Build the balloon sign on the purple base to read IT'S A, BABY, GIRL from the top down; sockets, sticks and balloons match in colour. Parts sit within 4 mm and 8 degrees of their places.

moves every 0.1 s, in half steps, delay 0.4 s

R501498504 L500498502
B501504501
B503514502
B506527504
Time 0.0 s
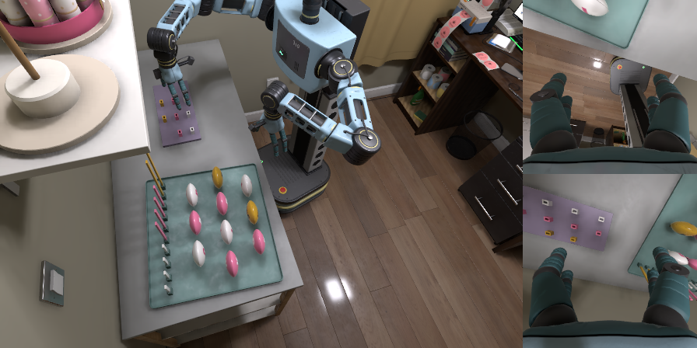C558 R431712467500600500554500416112t519434631i519566631m481566631r481434631e453665540 L518730431500600500446500584112t519566631i519434631m481434631r481566631e585692398

R506500492 B509540506
L508504490 B510549507
B511553508
B511553508
B511550507
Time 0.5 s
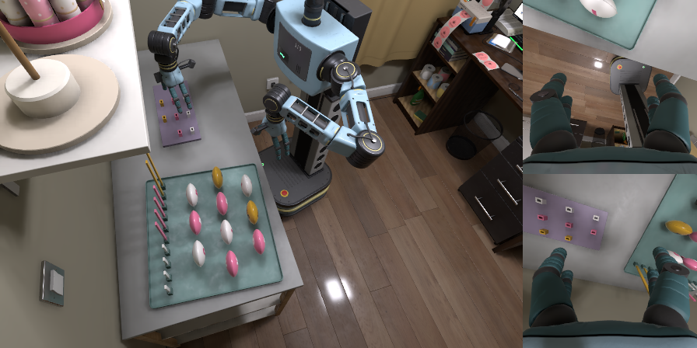C558 R433712460500600500555499416112t519434631i519566631m481566631r481434631e455665534 L521730425500600500445501584112t519566631i519434631m481434631r481566631e587692392

B509543506
B507532505
B504518503
B502508502
B503510506
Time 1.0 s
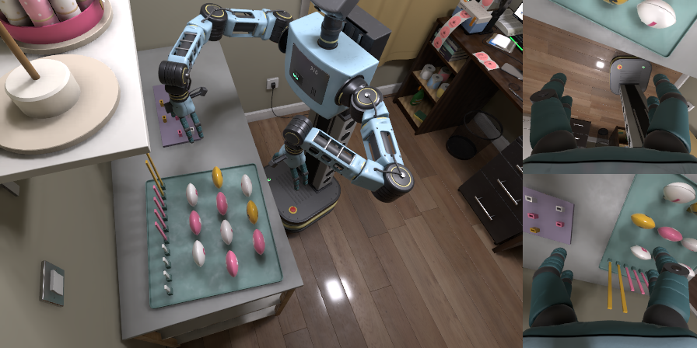C558 R446712428500600500557500418112t519434631i519566631m481566631r481434631e465665505 L535731395500600501443500582112t519566631i519434631m481434631r481566631e601692367

B507522514
B512536522
B515547528
B517553531
B517555532
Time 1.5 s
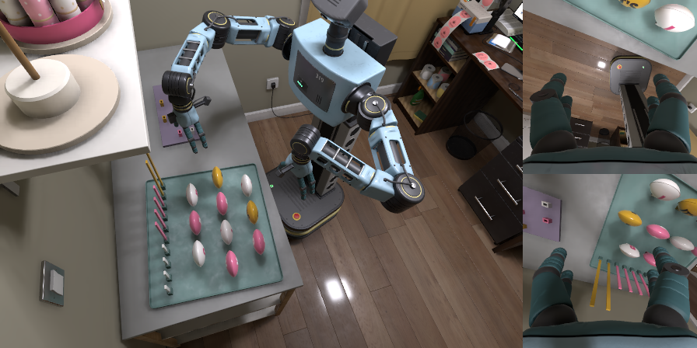C558 R450712419500600499559499419112t519434631i519566631m481566631r481434631e469665493 L539730388500600500441501581112t519566631i519434631m481434631r481566631e607692357

B515551530
B513543526
B510533520
B507521513
hold
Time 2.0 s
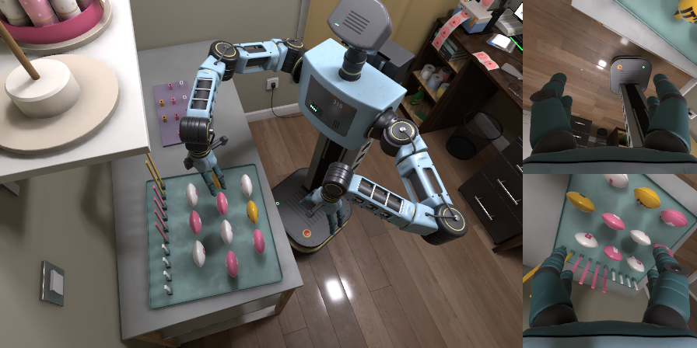C558 R468712377500600501567500426112t519434631i519566631m481566631r481434631e477665457 L560731356500600501433500574112t519566631i519434631m481434631r481566631e629692337

hold
hold
hold
hold
hold
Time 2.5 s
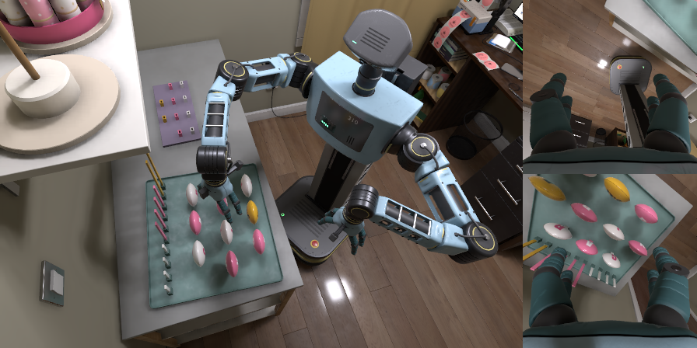C558 R478712359500600501571501430112t519434631i519566631m481566631r481434631e484665436 L571731343500600501429499570112t519566631i519434631m481434631r481566631e643692325

hold
hold
hold
hold
hold
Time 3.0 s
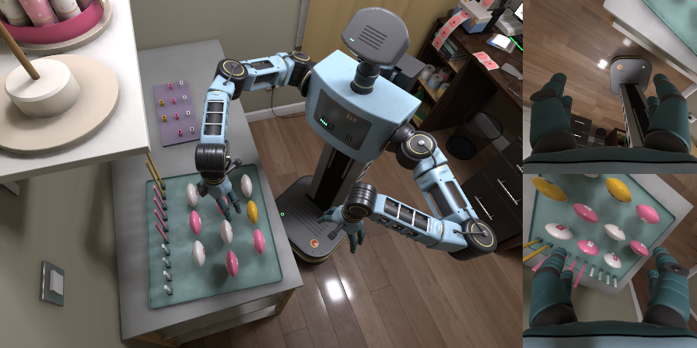C558 R478712360500600500571500429112t519434631i519566631m481566631r481434631e484665436 L571731343500600501429500570112t519566631i519434631m481434631r481566631e643692325

hold
R500504502 L500504502
R501514504e501516498 L501514504e498516499
R501528504e501532498 L501528504e498530499
R501542504e501546498 L500542502e498546499
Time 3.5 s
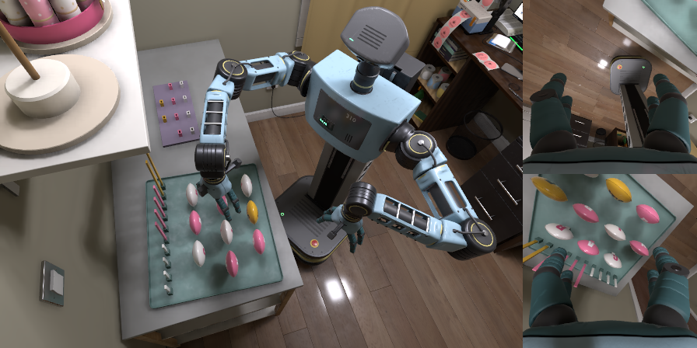C558 R478712360500600500571500429112t519434631i519566631m481566631r481434631e484665436 L571730344500600500429500570112t519566631i519434631m481434631r481566631e643692325

R500554502e500554498 L500554502e498552500
R500558502e500554498 L500558502e500552500
R499554504e500552498 L500554502e498550500
R499550504e501552498 L499548502e498550499
R501552504e501554498 L499550504e498554499
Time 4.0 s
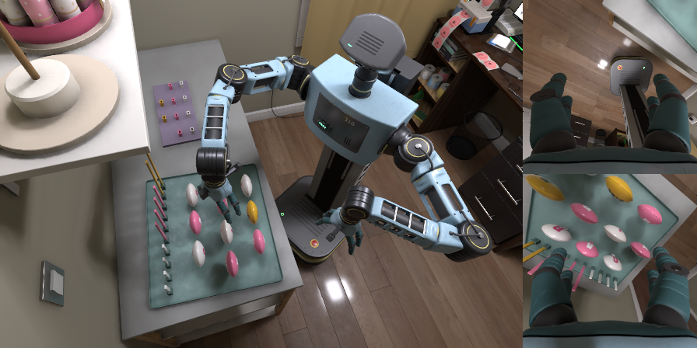C558 R478717360500600500571500429112t519434631i519566631m481566631r481434631e484669436 L571736344500600500429500570112t519566631i519434631m481434631r481566631e643696325

R500552502e501554498 L501552504e498554499
R500550502e501552498 L500552502e498552500
R500546502e501550498 L500546502e498548499
R501546504e501550498 L500546502e498548499
R501548504e501552498 L501546504e498550499
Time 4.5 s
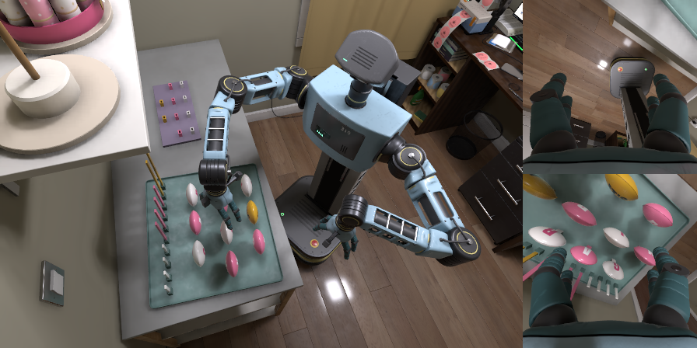C558 R478730360500600500571500429112t519434631i519566631m481566631r481434631e484681436 L571749344500600500429500570112t519566631i519434631m481434631r481566631e643707326

R501550504e501552498 L500548502e498552499
R500548502e501552498 L500548502e498552499
R500544502e501550498 L500546502e498550499
R500534502e503544497 L500536502e496546499
R501522504e503532497 L500522502e496532499
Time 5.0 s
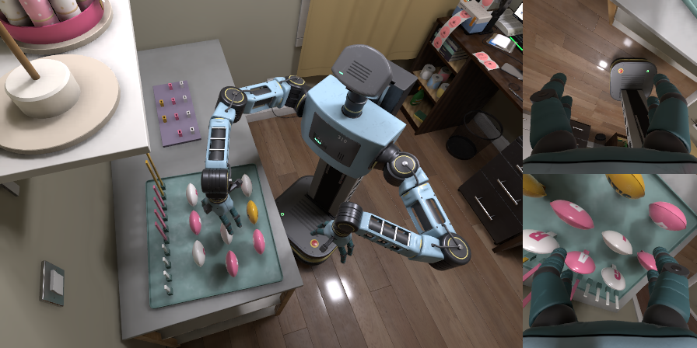C558 R478741360500600500571500429112t519434631i519566631m481566631r481434631e484692436 L571760344500600500429500570112t519566631i519434631m481434631r481566631e643718326

hold
hold
hold
hold
R499500504500498500500t500501500i500499500m500499500r500501500 L500496502
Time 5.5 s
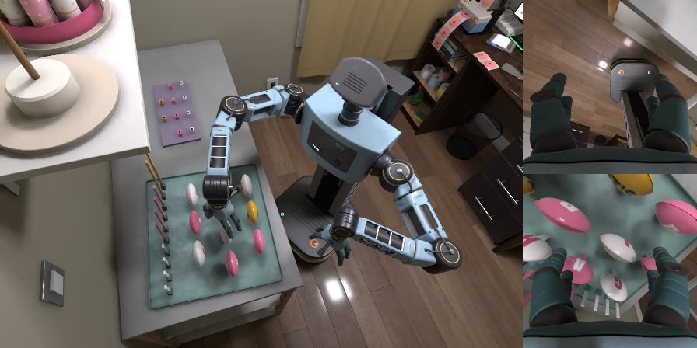C558 R478749360500600500571500429112t519434631i519566631m481566631r481434631e484702436 L571768344500600500429500570112t519566631i519434631m481434631r481566631e643729325

R496498507503492503500t500512500i500488500m500488500r500512500 L501482504
R493496512506482509500 L501466504
R488494517512474514500t500511500i500489500m500489500r500511500 L500444502
R483494523514468515500t500510499i500490499m500490499r500510499 L499430502
R478492526515464517500t500511500i500489500m500489500r500511500 L499434502
R476494529515462517500t500511500i500489500m500489500r500511500 L499450502e482480494
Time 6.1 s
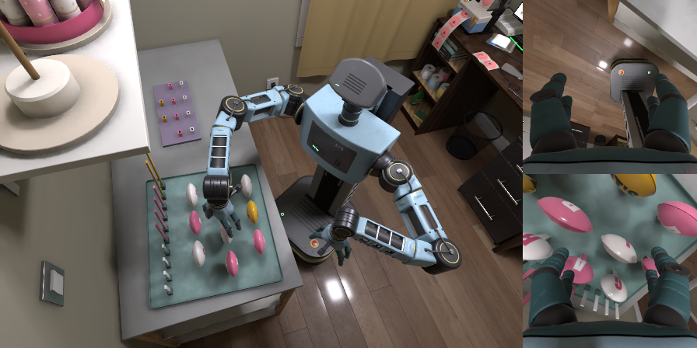C558 R477749360499600501573502432104t519440632i519560632m481560632r481440632e484702436 L571766344500600500429500570112t519566631i519434631m481434631r481566631e643729325

R472494530517460518500t500512500i500489500m500489500r500511500 L500472502
R471496532519460518500t500512500i500489500m500489500r500511500
R469496531519460518500t500512500i500489500m500489500r500511500
R467500533519460518500t500512500i500489500m500489500r500511500
R465500534519462518500t500512500i500488500m500488500r500512500
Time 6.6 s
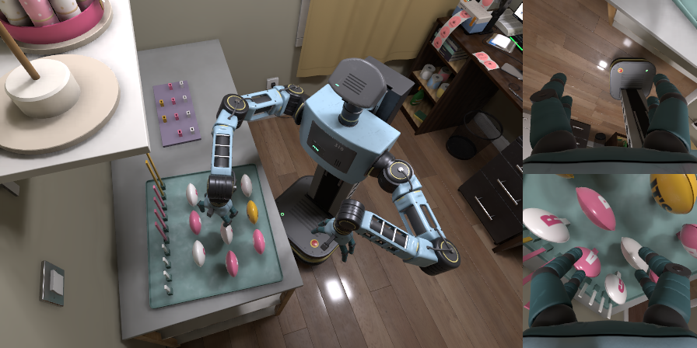C558 R473748365486598510587517454072t519457631i519545631m481545631r481455631e485700436 L571754344500600500429500570112t519566631i519434631m481434631r481566631e640725324

R464500536519462518500t500508500i500488500m500488500r500512500
R464500536519462518500t500506500i500489500m500489500r500511500
R462500536518462516500t500504500i500494500m500494500r500506500
R462500538520462515500t500504499i500495499m500495499r500505499
R462500538523462517500t500509497i500488496m500488496r500512496
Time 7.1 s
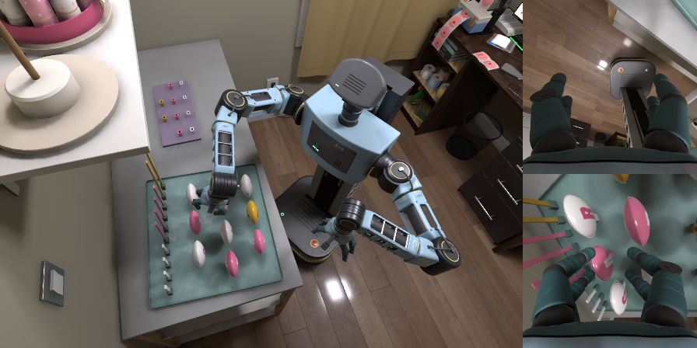C558 R465747372468593517593534485038t519475631i519529632m481529632r481471632e484699440 L571753344500600500429500570112t519566631i519434631m481434631r481566631e640724324

R465498540523462517500t500500499i500499500m500499500r500501500
R465496540523462517500t500498500
R463494542522462515500
R463494542524464515500t500498501
R465494542524464515500i500501500m500501500r500499500
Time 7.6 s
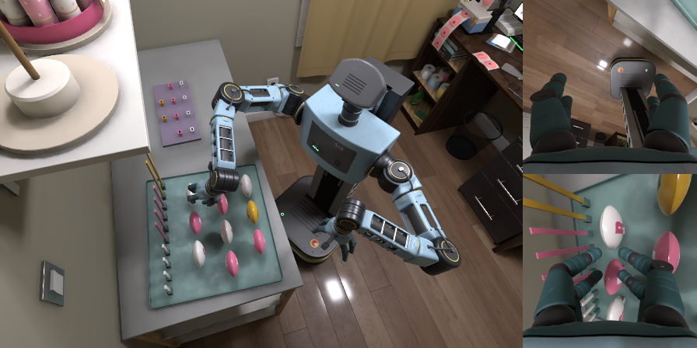C558 R456747380452585519587545519017t519484630i519517630m481517630r481483630e481697446 L571753344500600500429500570112t519566631i519434631m481434631r481566631e640724324

R465494540525464516500e493488537
R462496538525464516500e493490539
R462496538525464516500e494492541
R462500538524464515500e492498543
R462504536526464514500
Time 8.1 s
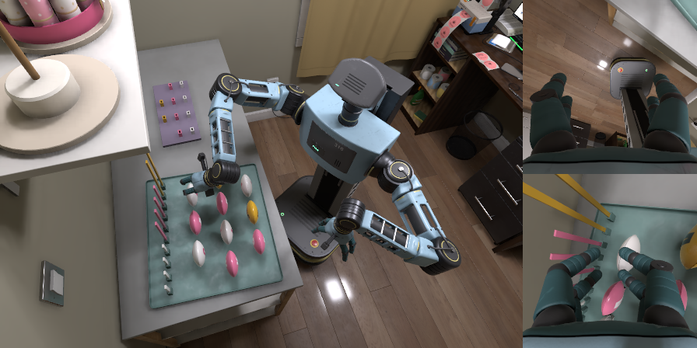C558 R448746389437576517571548551024t519480631i519520631m481520631r481480631e478695455 L571753344500600500429500570112t519566631i519434631m481434631r481566631e640724324

R461506534527464516500
R463508534527464516500
R465508534525464516500e488520550
R465508534524464515500e483536556
R465508532524464515500e484542558
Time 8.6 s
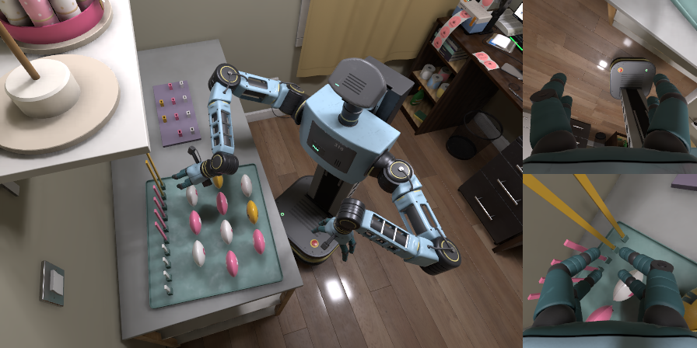C558 R439746397424565511548543577024t519480631i519520631m481520631r481480631e477694465 L571753344500600500429500570112t519566631i519434631m481434631r481566631e640724324

R467508531527464516500e489536556
R470508528527464516500e492538558
R474506527527466516500e496536557
R476504527525466516500
R479504524524466515500
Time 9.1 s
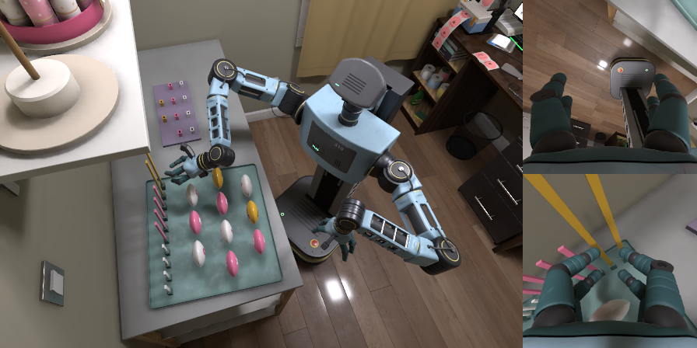C558 R430748404416554500519529594024t519480631i519520631m481520631r481480631e474698477 L571753344500600500429500570112t519566631i519434631m481434631r481566631e640724324

R483502521522468513500e505532552
R486500518521472511500e505530544
R491500513515480511500e504524532
R496500509510488506500e503516520
R499498504505494503500
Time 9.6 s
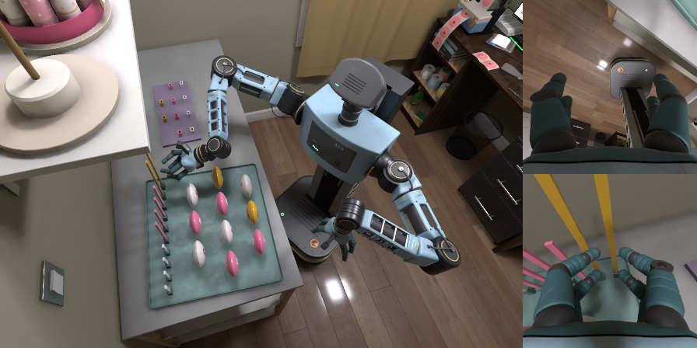C558 R424749409412546487491510599024t519480631i519520631m481520631r481480631e473706490 L571753344500600500429500570112t519566631i519434631m481434631r481566631e640724324

hold
hold
hold
hold
hold
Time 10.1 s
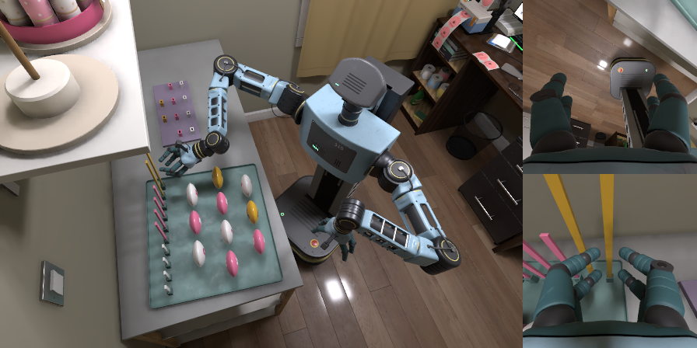C558 R422749411412543480478500598024t519480631i519520631m481520631r481480631e474710497 L571753344500600500429500570112t519566631i519434631m481434631r481566631e640724324

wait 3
R502498501 L502498501
hold
hold
R489500499
R474504494i500499500m500499500r500501500
R465508490t500503499i500494498m500494498r500506498 L502500501
R467508492t500502500i500498500m500498500r500502500
R480504495t500504499i500494498m500494498r500506498
R494500500499500502500t500499501i500501501m500501501r500499501
R500498500t500500501
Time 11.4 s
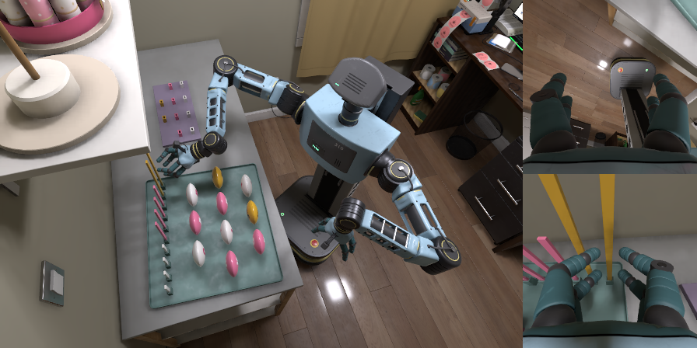C558 R420749410412543480478500598024t519480631i519520631m481520631r481480631e474711496 L571753344500600500429500570112t519566631i519434631m481434631r481566631e640724324

Rt500503501i500498501m500498501r500503501
Rt500505500i500496500m500496500
Rt500506500i500495500m500495500r500505500
Rt500505500i500495500m500495500r500505500
Rt500505500i500496500m500496500r500505500
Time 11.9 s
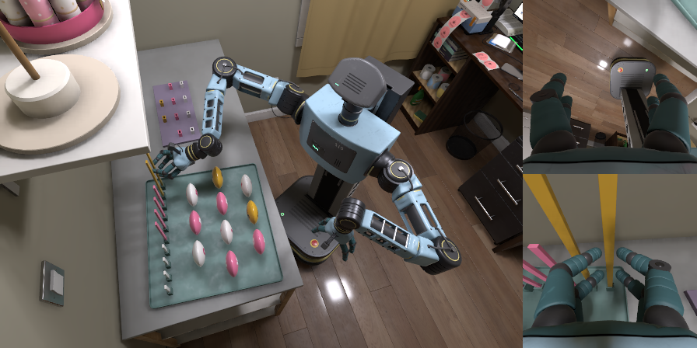C558 R416750409411542480478500598019t519482631i519517631m481517631r481483631e474711494 L571753344500600500429500570112t519566631i519434631m481434631r481566631e640724324

Rt500500499i500501500m500495500r500505500
Rt500499499i500500499m500495500r500505500
Rm500495500r500505500
Ri500498499m500497500r500502500
Rt500505498i500492497m500494497r500506497
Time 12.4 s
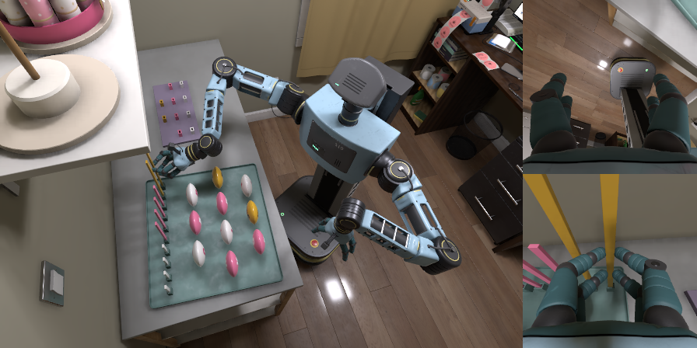C558 R416750409411542480478500598009t519488632i519513632m481511631r481490631e474711494 L571753344500600500429500570112t519566631i519434631m481434631r481566631e640724324

Rt500510496i500486494m500488493r500512493
Rt500513495i500482492m500484491r500516491
hold
Rt500510496
hold
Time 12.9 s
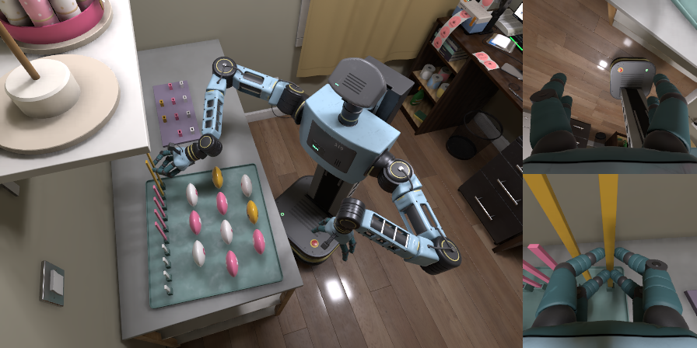C558 R416750409411542480478500598009t519488630i519512631m481507631r481494631e474711494 L571753344500600500429500570112t519566631i519434631m481434631r481566631e640724324

hold
R500486502
R500472502
R502460501
R504454499
R503454503
R499458513500500500500
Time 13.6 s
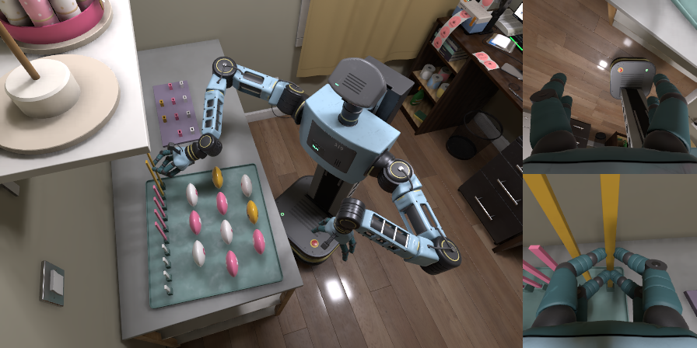C558 R416749409411542480478500598007t519489630i519512630m481506630r481495630e474711494 L571753344500600500429500570112t519566631i519434631m481434631r481566631e640724324

R495464536
R489470563500498500500
R486476590500496500500
R482482610500496498500
R479486623500496498500
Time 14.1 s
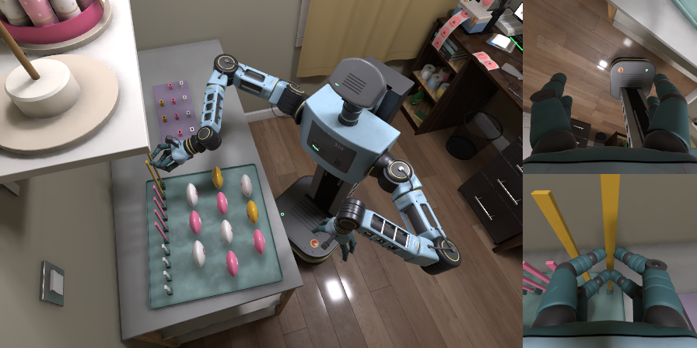C558 R416740410411542480478500598007t519489630i519512630m481506630r481495630e475709496 L571753344500600500429500570112t519566631i519434631m481434631r481566631e640724324

R477488630
R476492634500496500500e570586575
R476494634e574588564
R476496634500496500500e575584551
R476498634e569570538
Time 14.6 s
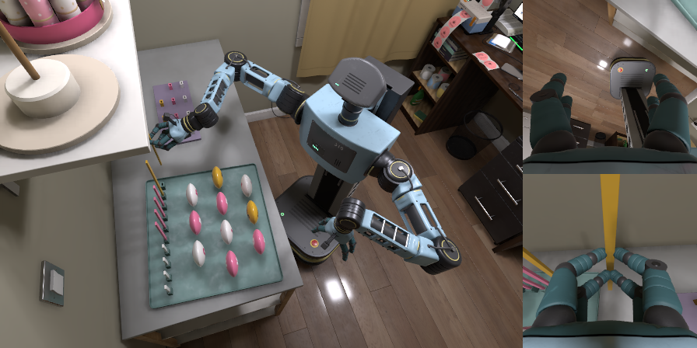C558 R412736432413543477475501597007t519489630i519512630m481506630r481495630e483719514 L571753344500600500429500570112t519566631i519434631m481434631r481566631e640724324

R476500634502498501500e565558529
R476502634502498501500e560544524
R476502636e552536518
R476504636e545528514
R476506634e535522510
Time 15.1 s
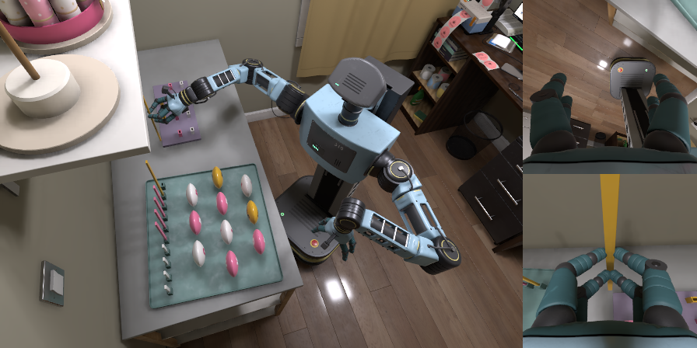C558 R406735461414544475472501596007t519489630i519512630m481506630r481495630e499738528 L571753344500600500429500570112t519566631i519434631m481434631r481566631e640724324

R475508632e526516506
R476510626500500502500e517512504
R478508617e511508501
R483508603500502502500e504504501
R487506586500502502500e502502500
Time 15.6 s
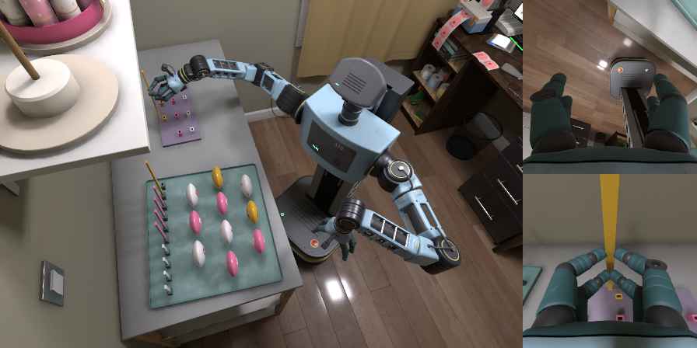C558 R401736491414543474471500596007t519489630i519512630m481506630r481495630e511746532 L571753344500600500429500570112t519566631i519434631m481434631r481566631e640724324

R490504560
R495502536
hold
R501498506
hold
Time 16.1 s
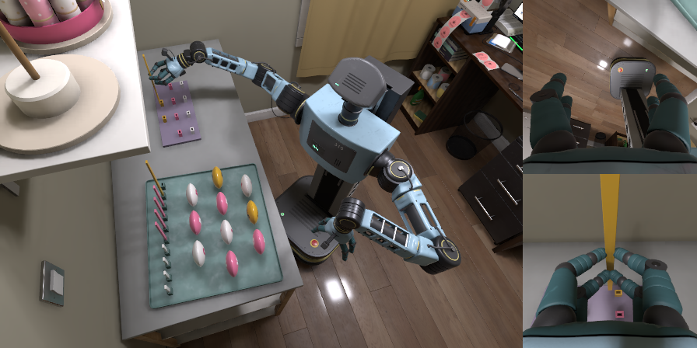C558 R396738515413543474471500596007t519489630i519512630m481506630r481495630e513748533 L571753344500600500429500570112t519566631i519434631m481434631r481566631e640724324

hold
hold
hold
hold
hold
hold
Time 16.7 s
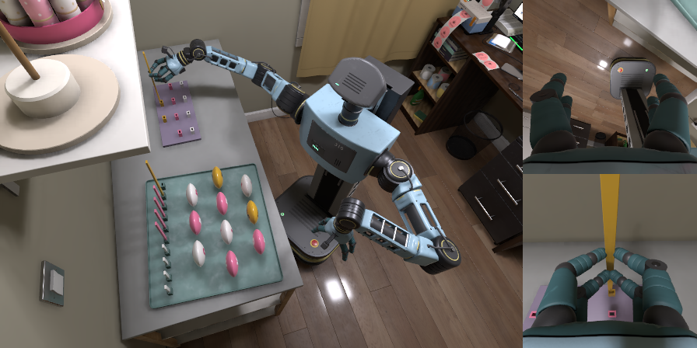C558 R395739518413542474472500596007t519489630i519512630m481506630r481495630e513748533 L571753344500600500429500570112t519566631i519434631m481434631r481566631e640724324

hold
hold
R504496499
hold
hold
hold
R506502507
R509506510
R509506510
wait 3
R502500501
R502504501
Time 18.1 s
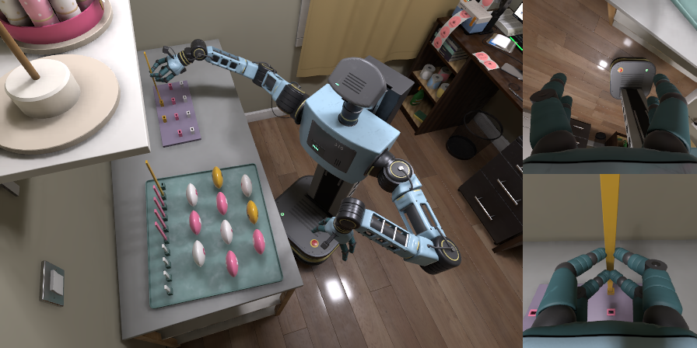C558 R396740519413542474472500596007t519489630i519512630m481506630r481495630e514748533 L571753344500600500429500570112t519566631i519434631m481434631r481566631e640724324

R504508499
R504510499
R504512499
R502512501
R502512501
R504512501
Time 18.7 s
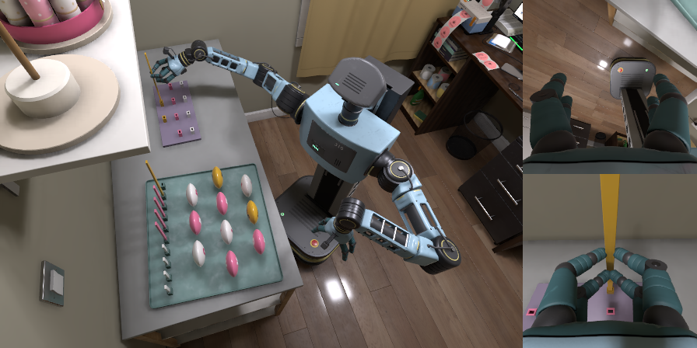C558 R396741519413543474472500596007t519489630i519512630m481506630r481495630e514748533 L571753344500600500429500570112t519566631i519434631m481434631r481566631e640724324

R504512501
R504510501e503512495
R504510501
R504512499
R502512500t500509497i500484493m500487493r500513493
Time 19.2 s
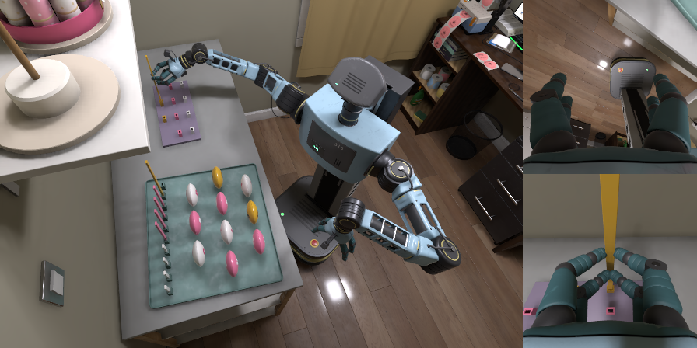C558 R396744519413542474472500596007t519489630i519512630m481506630r481495630e515749533 L571753344500600500429500570112t519566631i519434631m481434631r481566631e640724324

R502508500t500504499i500493497m500494497r500506497
Rt500499500i500501500m500501500r500499500
Rt500498500i500503500m500503500r500497500
Rt500496500i500505500m500504500r500496500
Rt500493500i500507500m500510500r500490500
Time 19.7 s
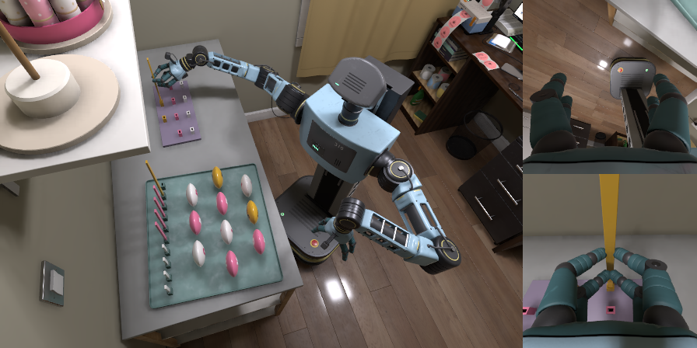C558 R396747519413542474472500596007t519489630i519512630m481506630r481495630e516751532 L571753344500600500429500570112t519566631i519434631m481434631r481566631e640724324

Rr500490500
Rt500497500i500502500
Rm500504500
hold
Rm500502501r500499501
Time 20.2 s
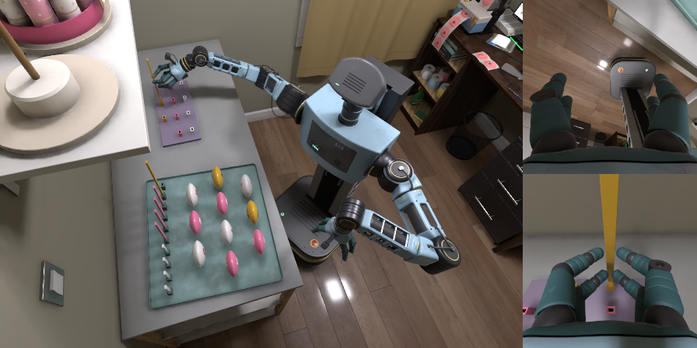C558 R397748519413542474472500596019t519483631i519518631m481512630r481488631e516751532 L571753344500600500429500570112t519566631i519434631m481434631r481566631e640724324

hold
hold
hold
hold
hold
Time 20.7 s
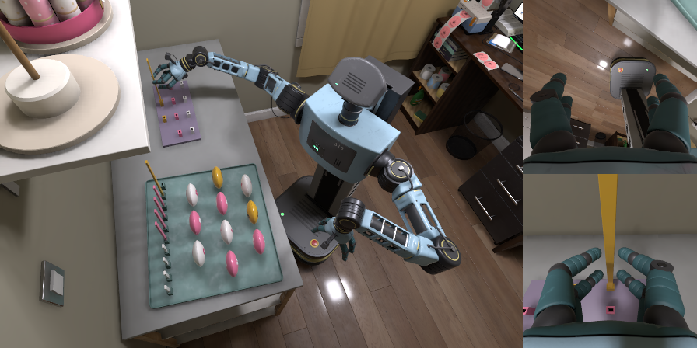C558 R397748519413542474472500596021t519481631i519519631m481518631r481482631e516751532 L571753344500600500429500570112t519566631i519434631m481434631r481566631e640724324

hold
R511498503t500499501i500501501m500501500r500498500
R520498505
R527498510t500499500
R530498511
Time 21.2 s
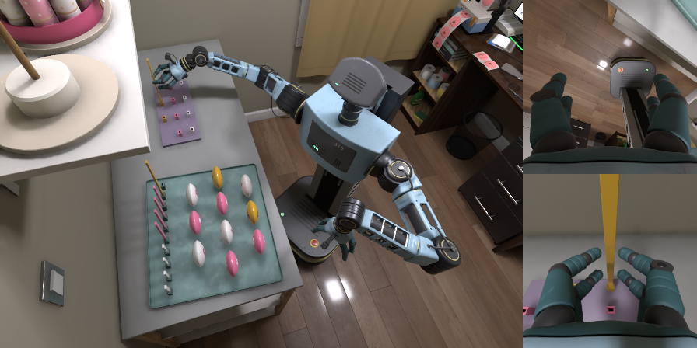C558 R397748519413542474472500596021t519481631i519519631m481519631r481482631e516751532 L571753344500600500429500570112t519566631i519434631m481434631r481566631e640724324

R532496496
R534496473e525512502
R536494437500500498500e521512501
R534494407e515508500
R533492385501500496500e504502499
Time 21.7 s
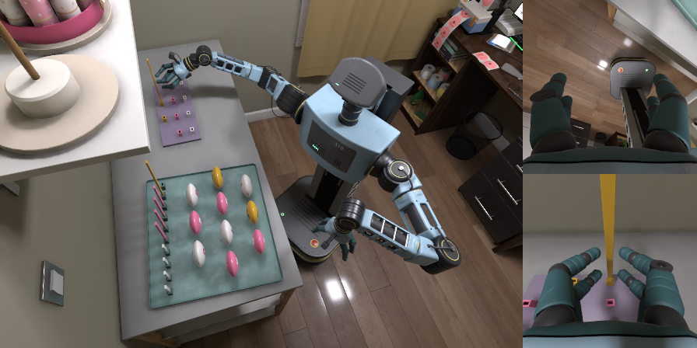C558 R401748521413542474472500596023t519480631i519520631m481520631r481480631e519752533 L571753344500600500429500570112t519566631i519434631m481434631r481566631e640724324

R532494372e491498498
R530494367501500498500e479494497
R528496365501502498500e466492494
R526494366e452486491
R524496366500502498500e444480489
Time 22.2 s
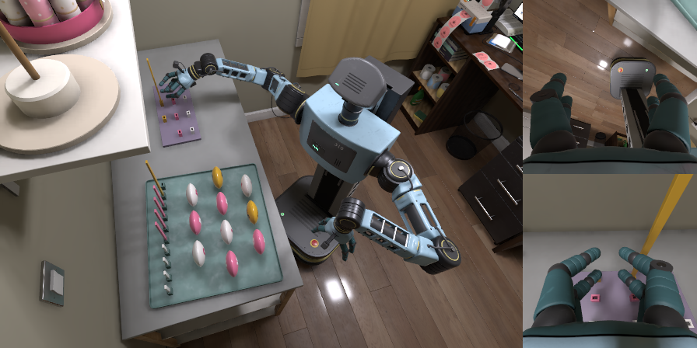C558 R408747503414544475472500596024t519480631i519520631m481520631r481480631e523754533 L571753344500600500429500570112t519566631i519434631m481434631r481566631e639724324

R524498366500502498500e433470486
R524498366
R525498368500502500500e415430482
R525498368498502500500e407400474
R525500368498502500500e400382457
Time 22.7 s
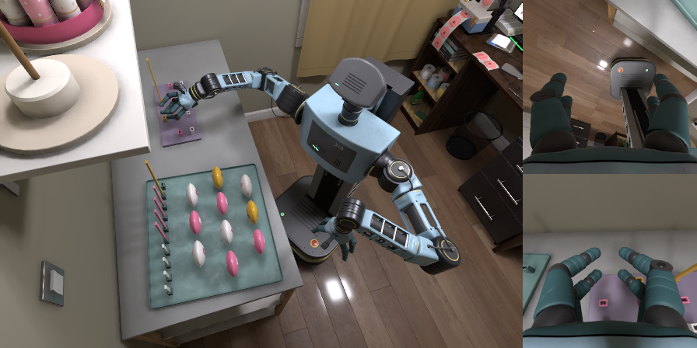C558 R413746473414546477474499597024t519480631i519520631m481520631r481480631e515752532 L571753344500600500429500570112t519566631i519434631m481434631r481566631e639724324

R526502366498502500500e397384435
R527502363
R527502363499500502500
R527502363499500502500
R528502367497500503500
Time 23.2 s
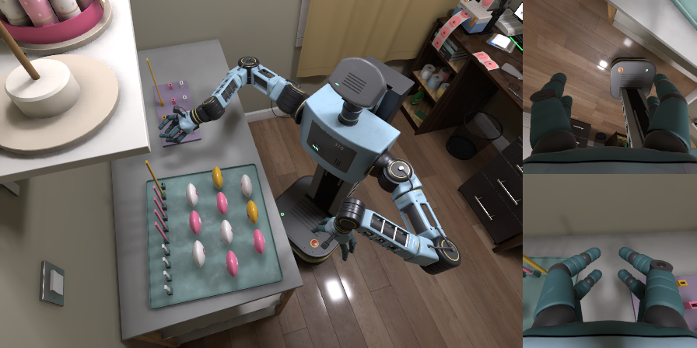C558 R417747444413545479477499597024t519480631i519520631m481520631r481480631e496735527 L571753344500600500429500570112t519566631i519434631m481434631r481566631e640724324

R528502373497500503500
R527502386
R520502417499500502500
R514500449
R507498478
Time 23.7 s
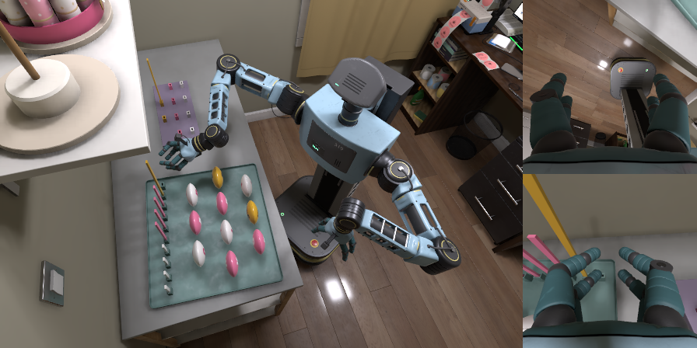C558 R422748414412544480478500598024t519480631i519520631m481520631r481480631e477715503 L571753344500600500429500570112t519566631i519434631m481434631r481566631e640724324

hold
hold
hold
hold
hold
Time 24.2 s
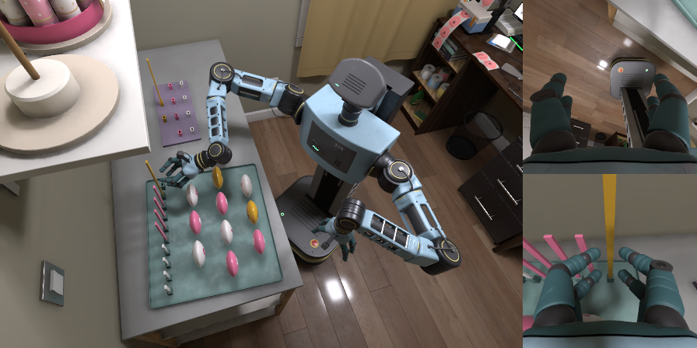C558 R425748399412542480478500598024t519480631i519520631m481520631r481480631e472709485 L571753344500600500429500570112t519566631i519434631m481434631r481566631e640724324

R501500504
R499500504
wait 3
R494500500
R485504498
R474508494500500502500
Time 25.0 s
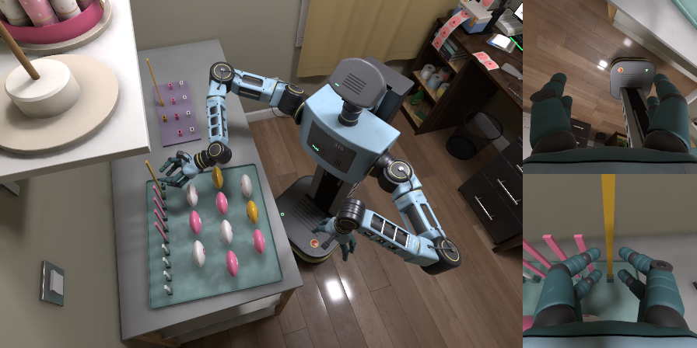C558 R425748399412542480478500598024t519480631i519520631m481520631r481480631e472709485 L571753344500600500429500570112t519566631i519434631m481434631r481566631e640724324

R469510493i500498499m500498499r500502499
R472508495t500504499i500492498m500493498r500508498
R479506497t500499500i500498499m500499499r500501499
Rt500504499i500493498m500493498r500507498
Rt500500501i500502501m500502501r500498501
